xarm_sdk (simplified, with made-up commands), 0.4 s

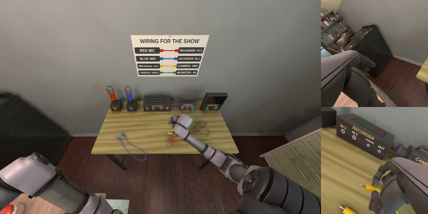R 461 -442 52, 9 17 -98, 70 -71 -6, 0, tips 14 35 107, 22 55 109, 5 45 63, -12 43 56, -28 40 51. L 586 204 310, 9 -4 -100, -93 -36 -7, 96, tips 15 12 123, 26 -105 124, 5 -106 125, -16 -106 122, -40 -102 103. Base. Head -46 49. Camera 215 -56 780, 46 -47 -75, -72 -70 0
right.set_servo_cartesian([461.3, -441.6, 52.4, -176.4, -10.8, 43.9])
right.set_gripper_position(0)
right.move_thumb(14.3, 35.3, 107.3)
right.move_index(21.6, 55.2, 109.0)
right.move_middle(5.0, 44.6, 62.7)
right.move_ring(-11.8, 42.8, 55.7)
right.move_little(-27.7, 40.2, 50.7)
left.set_servo_cartesian([586.1, 204.4, 310.4, -176.1, -4.0, -69.4])
left.set_gripper_position(850)
left.move_thumb(15.0, 12.0, 123.1)
left.move_index(25.9, -105.4, 124.4)
left.move_middle(5.0, -106.2, 125.3)
left.move_ring(-16.1, -106.3, 121.7)
left.move_little(-39.7, -102.0, 103.2)
base.move(0.0, 0.0, 0.0)
head.move(-45.7, 48.8)

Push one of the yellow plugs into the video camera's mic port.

right.set_servo_cartesian([456.6, -461.8, 65.2, -169.6, -13.4, 25.7])
right.move_thumb(17.3, 44.9, 103.1)
right.move_index(20.6, 46.3, 104.1)
right.move_middle(5.0, 44.7, 62.7)
right.move_ring(-11.5, 42.0, 56.2)
right.move_little(-27.3, 39.4, 51.3)
left.set_servo_cartesian([586.0, 204.4, 310.2, -176.1, -4.0, -69.4])
base.move(-0.3, -0.1, 0.0)
